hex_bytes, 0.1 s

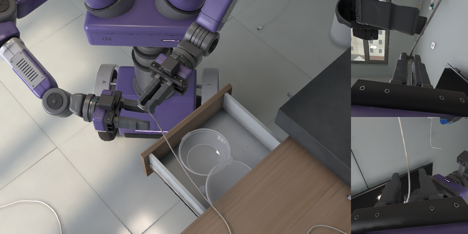R -96 995 566, 98 0 -19, 19 9 98, 39. L -91 928 564, -59 3 -81, 81 -1 -59, 14. Camera 1410, -2 87 49, 100 3 0

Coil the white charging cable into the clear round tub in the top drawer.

8088048AF7FF800800BBE8008017FF7FF800800FF3
